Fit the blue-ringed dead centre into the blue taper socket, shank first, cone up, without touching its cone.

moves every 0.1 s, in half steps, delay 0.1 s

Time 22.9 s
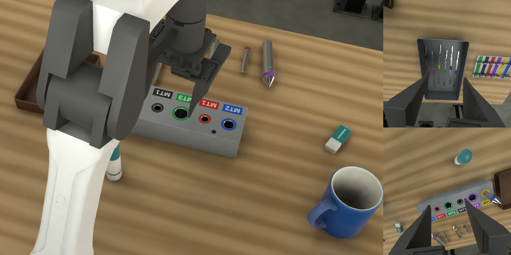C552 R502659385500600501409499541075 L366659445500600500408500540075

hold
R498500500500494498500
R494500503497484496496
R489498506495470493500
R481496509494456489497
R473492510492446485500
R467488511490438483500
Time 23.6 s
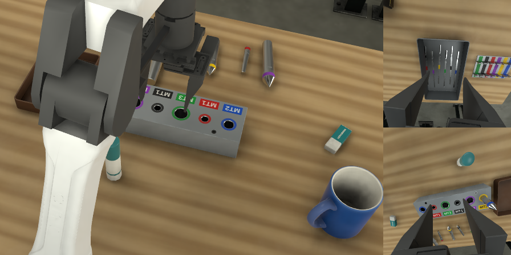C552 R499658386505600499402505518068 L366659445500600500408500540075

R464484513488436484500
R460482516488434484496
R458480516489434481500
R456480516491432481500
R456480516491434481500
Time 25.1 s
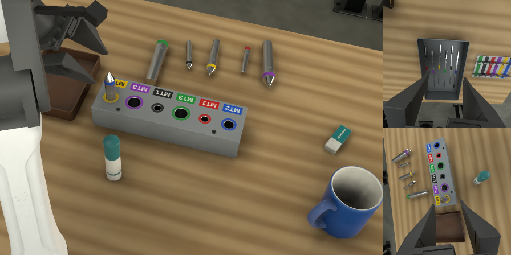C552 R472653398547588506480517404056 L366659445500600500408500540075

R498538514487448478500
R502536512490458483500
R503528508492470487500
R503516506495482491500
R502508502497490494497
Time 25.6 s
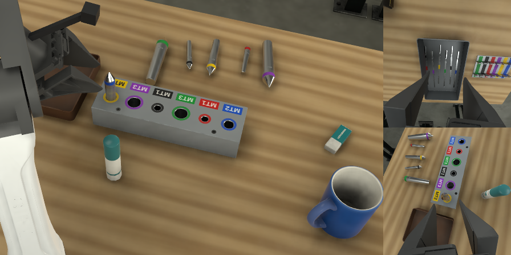C552 R471662400556582516520505402052 L366659445500600500408500540075

hold
hold
hold
R509508505
R515522508502498500491
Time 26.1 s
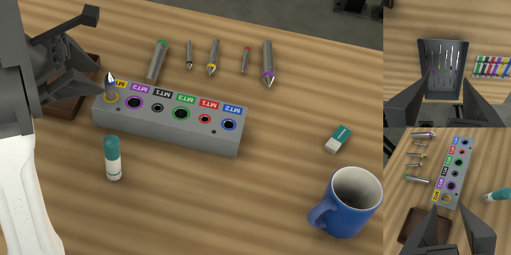C552 R472664401556581516523504403049 L366659445500600500408500540075

R520532509504496499500
R523534509504496499492
R521530507
R517522508502498498500
R511512505
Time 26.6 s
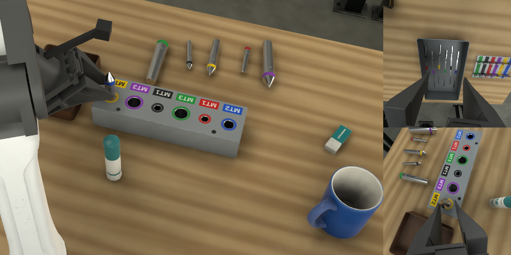C552 R476671402555581519524506403032 L366659445500600500408500540075

hold
hold
R502500502500498498483
hold
hold
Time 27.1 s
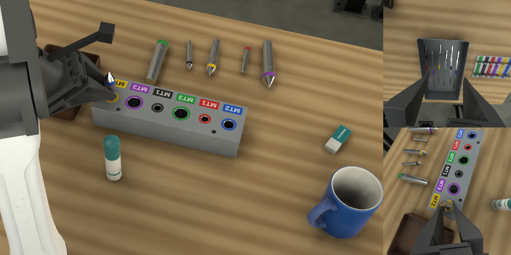C552 R477672402556581520525506403017 L366659445500600500408500540075

hold
R502498502
R500486502
R500472502
R502456502
R506440501503500495497
R506438501
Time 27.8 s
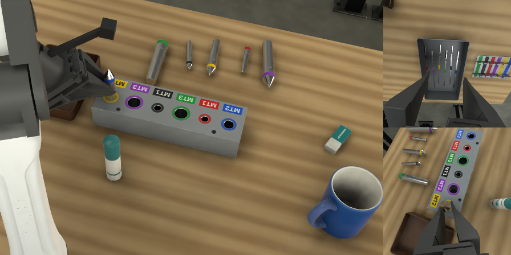C552 R476668402554582519525506403018 L366659445500600500408500540075

R508442499
R508450501
R508458501
hold
hold
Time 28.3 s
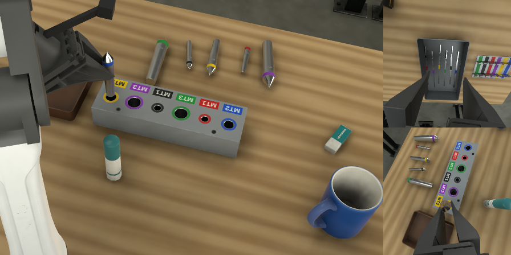C552 R476659402554582519525506403018 L366659445500600500408500540075

hold
R524482499501504494500
R544480494501508494500
R571480486501514494500
R592480479501518496500
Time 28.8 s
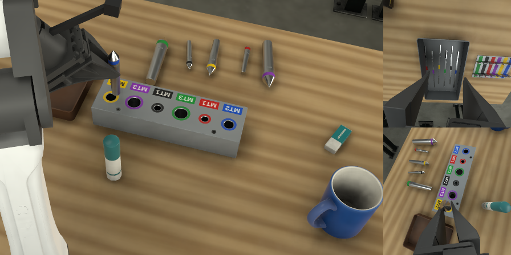C552 R482658401555582516520506402018 L366659445500600500408500540075

R610482476501524496500
R618484477500526498500
R622488475500526498500
R618490475500526498500
R614496476500526500500
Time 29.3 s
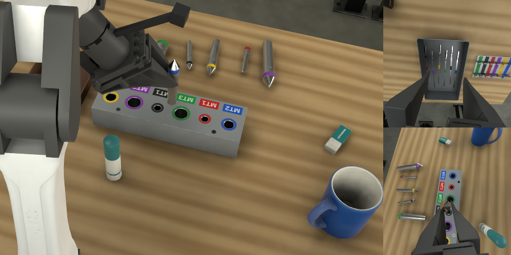C552 R506656396557582506502506400018 L366659445500600500408500540075

R606502479500524500500
R588508481500520500500
R567512486500514498500
R543514492500508498500
R524514497
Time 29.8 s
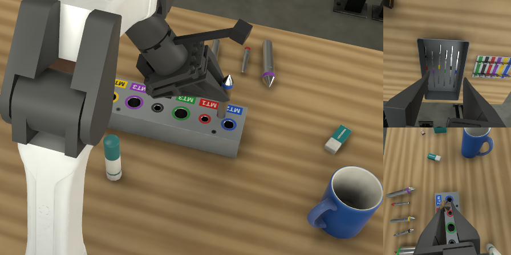C552 R527658391556583496485505401018 L366659445500600500408500540075

R510510501500502498500
hold
R504500501
R504496499502500498500
hold
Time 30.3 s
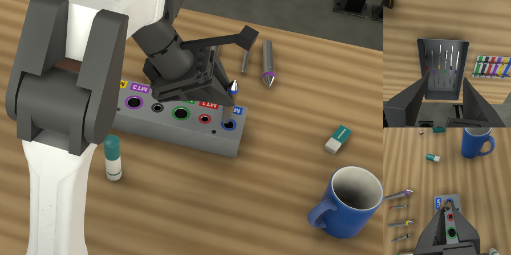C552 R528660391556583495484505401018 L366659445500600500408500540075

R502496502
R504494501
R508492499501500494500
R512492498503500492500
R512494496
R510494499
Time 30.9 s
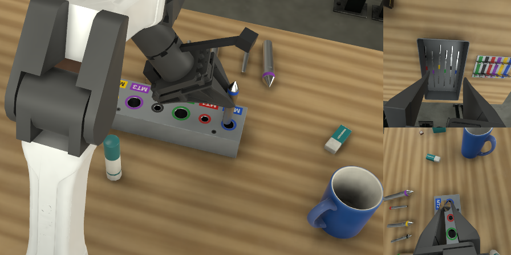C552 R529660390557582496484506401018 L366659445500600500408500540075

R508494499
hold
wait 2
R508492499
R510494497499500492500
R508500497
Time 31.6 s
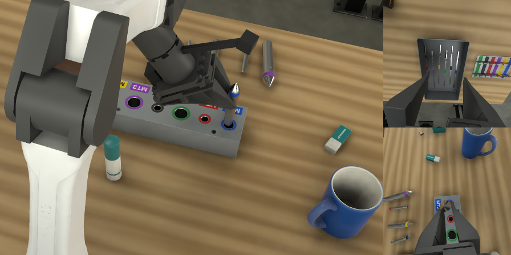C552 R529661390557582496484506401018 L366659445500600500408500540075

R508504499
R506508499
R506508501
R506506499
hold
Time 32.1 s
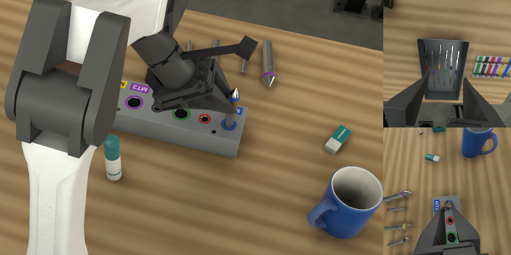C552 R529664390558582496485507401018 L366659445500600500408500540075

hold
hold
R506506501499500494491
R506518501497500494491
R508526501497500496491
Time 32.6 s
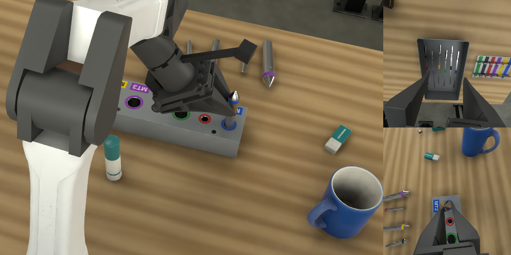C552 R529666390558582496485506401017 L366659445500600500408500540075

R508526501
R502530498498500498500
R497534496496500503500
R488540490493500509500
R480550487490498518500
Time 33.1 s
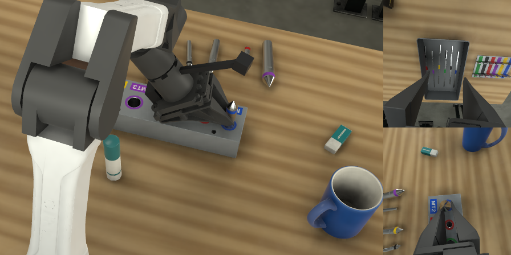C552 R529672390558581495484505401017 L366659445500600500408500540075

R478554485491498521500
hold
R487530494496498515500
R498506500501498506500
R508484503504500497500
R515468506507500491500
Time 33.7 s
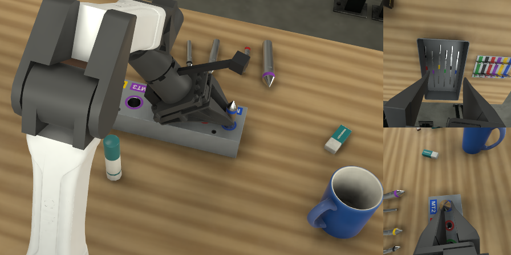C552 R529672390560580495484505401017 L366659445500600500408500540075

R517468506507502491500
R517470506
hold
hold
R510486501503500492500
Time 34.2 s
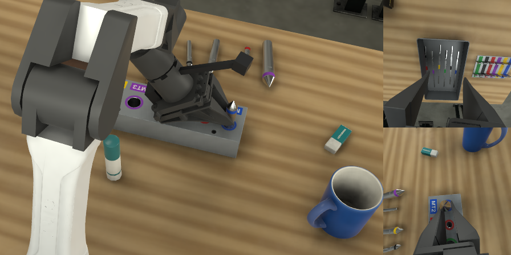C552 R529671390558581496484506401017 L366659445500600500408500540075

R506498499499500496523
R506500499
R506498499
R506498499499500496500
R504496497498500498507
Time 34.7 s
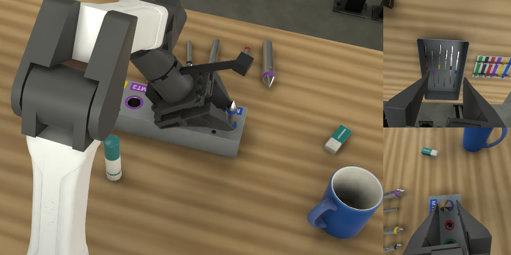C552 R529671390558581496484506401040 L366659445500600500408500540075

R496486499
R486472500498500498511
R474452502
R462436505
R454424505
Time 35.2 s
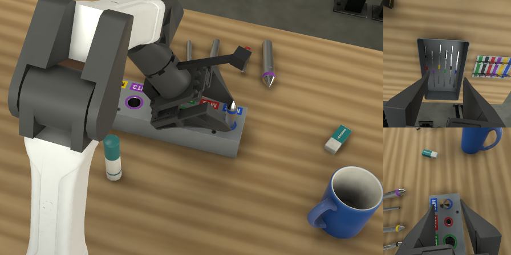C552 R526666390559581495485505401058 L366659445500600500408500540075

R452420503
R458424502
R466436501502500498503
R476454501
R486468500
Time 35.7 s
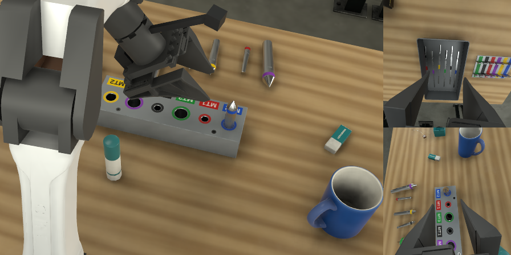C552 R517651391559581495485505401061 L366659445500600500408500540075

hold
hold
hold
hold
hold
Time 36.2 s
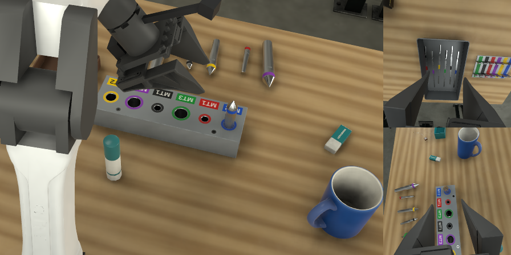C552 R515648391559581496485506401061 L366659445500600500408500540075

hold
hold
hold
hold
hold
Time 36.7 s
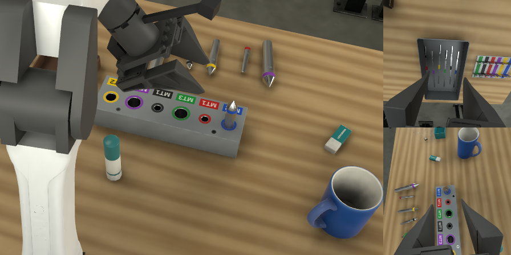C552 R515648391559581496485506401061 L366659445500600500408500540075

done
